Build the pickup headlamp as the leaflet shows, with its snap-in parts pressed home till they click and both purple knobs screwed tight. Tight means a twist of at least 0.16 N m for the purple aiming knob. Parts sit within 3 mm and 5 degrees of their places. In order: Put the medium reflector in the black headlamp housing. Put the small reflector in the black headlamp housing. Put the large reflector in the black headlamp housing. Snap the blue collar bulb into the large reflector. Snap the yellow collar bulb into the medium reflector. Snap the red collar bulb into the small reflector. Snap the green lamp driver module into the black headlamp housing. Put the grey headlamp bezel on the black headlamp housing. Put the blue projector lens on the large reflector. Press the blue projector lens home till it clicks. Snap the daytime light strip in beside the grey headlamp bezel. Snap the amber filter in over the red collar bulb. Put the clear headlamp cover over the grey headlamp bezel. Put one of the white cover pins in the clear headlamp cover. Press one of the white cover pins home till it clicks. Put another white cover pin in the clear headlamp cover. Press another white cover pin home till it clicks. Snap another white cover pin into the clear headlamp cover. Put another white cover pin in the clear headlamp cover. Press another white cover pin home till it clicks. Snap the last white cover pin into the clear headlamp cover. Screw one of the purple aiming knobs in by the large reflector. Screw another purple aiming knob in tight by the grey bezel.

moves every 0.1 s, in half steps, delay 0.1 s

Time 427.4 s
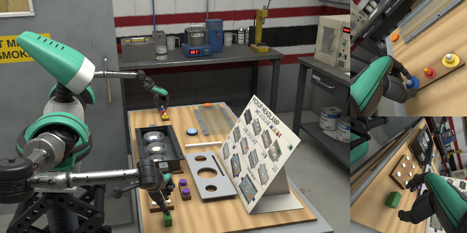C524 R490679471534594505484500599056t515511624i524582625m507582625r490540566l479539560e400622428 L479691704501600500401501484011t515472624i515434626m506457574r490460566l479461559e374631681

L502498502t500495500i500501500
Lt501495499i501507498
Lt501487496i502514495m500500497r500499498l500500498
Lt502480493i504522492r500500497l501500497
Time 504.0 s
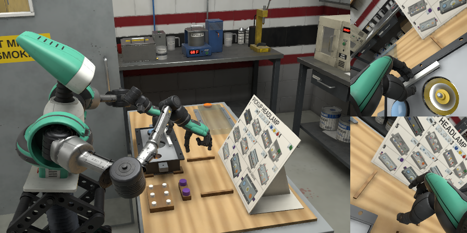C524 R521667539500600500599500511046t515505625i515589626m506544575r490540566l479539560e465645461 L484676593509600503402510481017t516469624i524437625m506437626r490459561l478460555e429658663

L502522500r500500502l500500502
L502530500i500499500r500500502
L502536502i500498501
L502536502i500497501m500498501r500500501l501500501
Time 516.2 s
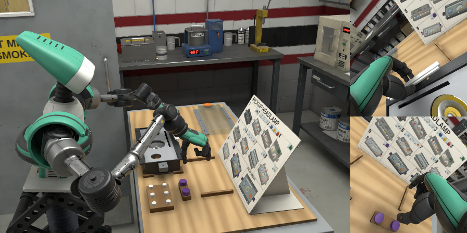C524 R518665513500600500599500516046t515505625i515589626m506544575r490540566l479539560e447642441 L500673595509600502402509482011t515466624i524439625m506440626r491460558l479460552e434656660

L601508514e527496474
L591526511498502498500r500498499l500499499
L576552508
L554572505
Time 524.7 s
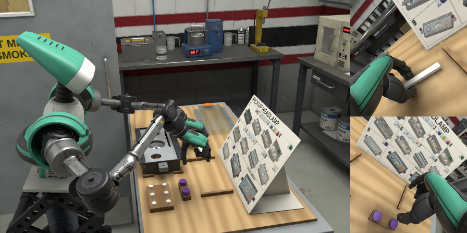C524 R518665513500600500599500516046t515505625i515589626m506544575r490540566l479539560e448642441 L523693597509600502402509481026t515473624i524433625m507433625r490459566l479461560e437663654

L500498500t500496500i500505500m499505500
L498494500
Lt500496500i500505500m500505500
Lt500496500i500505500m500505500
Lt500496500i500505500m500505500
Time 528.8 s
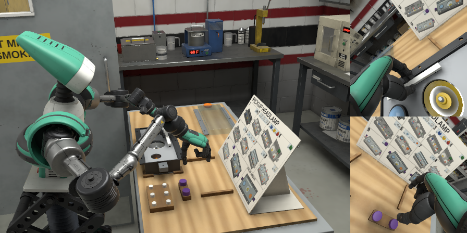C524 R518665513500600500599500516046t515505625i515589626m506544575r490540566l479539560e447642441 L488678593509600501402509485009t515466624i523442625m507442625r490457556l478458551e427659664

L498504500
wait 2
L500502500
L502500500
hold
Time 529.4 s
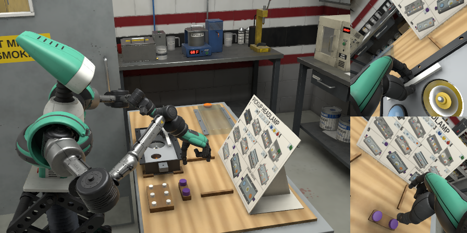C524 R518665513500600500599500516046t515505625i515589626m506544575r490540566l479539560e448642441 L488679593509600501402509485009t515466624i523442625m507442625r490457556l478458551e427659664

L502500500
L502502500
hold
hold
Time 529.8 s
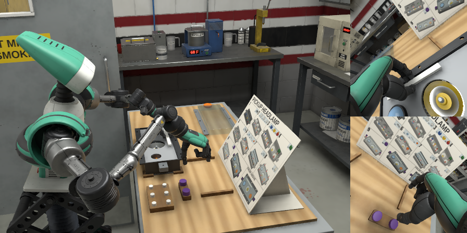C524 R518665513500600500599500516046t515505625i515589626m506544575r490540566l479539560e448642441 L489679593509600501402509485009t515466624i523442625m507442625r490457556l478458551e427659664

hold
Lt501491497i500505498m499504498
Lt500499500i500501500m500501500
Lt500501500i500499500m500499500
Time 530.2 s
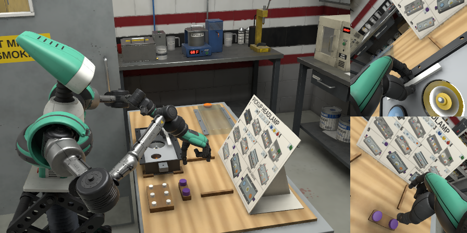C524 R518665513500600500599500516046t515505625i515589626m506544575r490540566l479539560e447642441 L488679593509600501402509485010t515467624i524442625m506442625r490457556l478458551e427659664

Lt500501500i499498500m500498500
Lt500502500i500497500m500497500
Lt500502500i500497500m500497500
Li500496500
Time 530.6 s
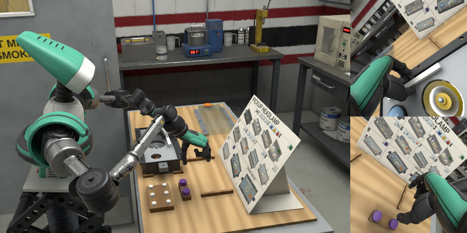C524 R518665513500600500599500516046t515505625i515589626m506544575r490540566l479539560e447642441 L488679593509600501402509485013t515469624i523441625m506440625r490457556l478458551e427659664

Lt500500499m500497500
Lt500499500i500496501
Li500496501m501497500
hold
Li501496501m501499501
L500494500i501495501
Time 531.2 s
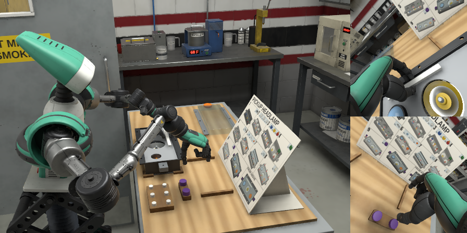C524 R518665513500600500599500516046t515505625i515589626m506544575r490540566l479539560e447642441 L488679593509600501402509485016t515469624i523439625m507437625r490457556l478458551e427659664

L500486500
L500480500m499500500
L498480500i501500500r500502503l500500502
L488484498t500501500i500502500r500502506l501502505
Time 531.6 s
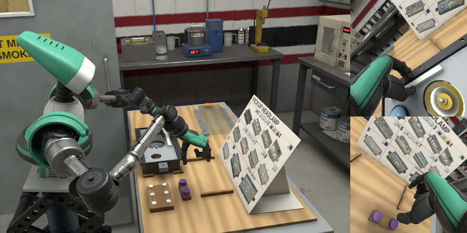C524 R518665513500600500599500516046t515505625i515589626m506544575r490540566l479539560e448642441 L488676593509600501402509485018t515469624i524435626m507437625r490457556l478458551e428658664

L472494497r500502506l501503505
L470504499r500500503l501502505
L482510499r500500502l500500503
L496514499r500500502l500500502
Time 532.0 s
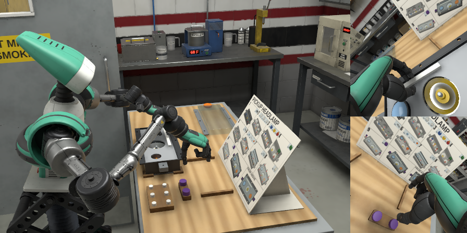C524 R518665513500600500599500516046t515505625i515589626m506544575r490540566l479539560e448642441 L484675593509600501402509485018t515470624i524437626m506437625r490460562l479461557e427659665

L502518500l500500502
L504522501r500500502
L504524503i500499500r500500502
L502526502r500500502
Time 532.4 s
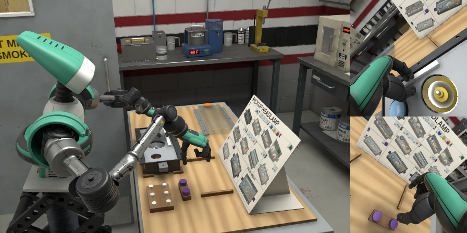C524 R517665513500600500599500516046t515505625i515589626m506544575r490540566l479539560e447642441 L484677593511599501402511485016t515470624i523439625m506438625r490460564l478461559e426660665

L502526502
L500518502i500497501m500498501
L496506501e504494503
L494500501i501496502m500497502
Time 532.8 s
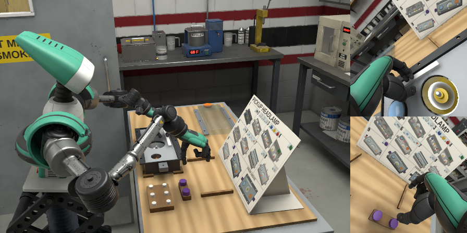C524 R517665513500600500599500516046t515505625i515589626m506544575r490540566l479539560e448642441 L485677593511599501402511485016t515470624i523439624m506438624r490460566l479460559e426659665

L498500500i501496501
hold
hold
hold
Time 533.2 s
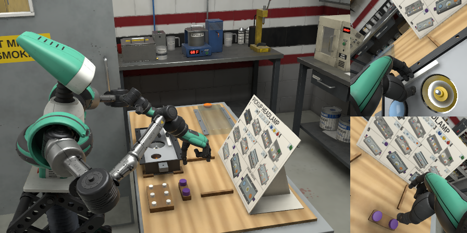C524 R518665513500600500599500516046t515505625i515589626m506544575r490540566l479539560e448642441 L484677593509600501402509485019t515470624i524435626m506436626r490460566l479460559e427659665

R484490473 L504476511t500503500i500498500m500496501
R467482444 L512456524t500509500i499492500m500489500
R451476415 L526452553500498500500t500514500i499488500m500486500
R446482410 L538468577500496502500t500517500i500485500m500484499
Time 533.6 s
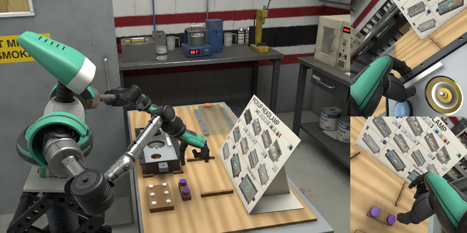C524 R514662506500600500599500516046t515505625i515589626m506544575r490540566l479539560e438639435 L486672596509600501402509485030t515475624i524430626m506429626r490460566l479460559e425656667

R454504424 L547482597498492502500t500514500i500488500m500488500
R470526448 L551490599498492502500
R486526473 L553496600498492502500
L553498600500490502500
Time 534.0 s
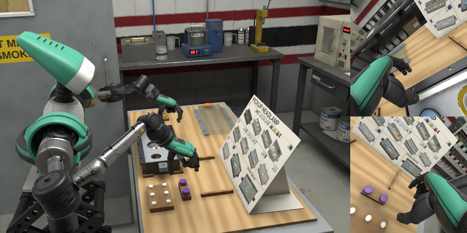C524 R505664492500600500599500516046t515505625i515589626m506544575r490540566l479539560e422634429 L495669615507600501402507480060t515490624i524416626m506415626r490460566l479460559e417653673

L551500599500490502500e478486513
R500500500 L551500597500490502500e484486510
L551500597500490502500
L551502597500490502500
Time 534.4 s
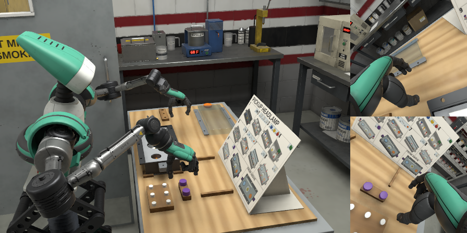C524 R505665492500600500599500516046t515505625i515589626m506544575r490540566l479539560e421634429 L506669635505600501404505474061t515491624i524416626m506415626r490460566l479460559e414650675

L551504597500490502500
L551506597500490502500
L551506596500490502500
L551506597500490500500
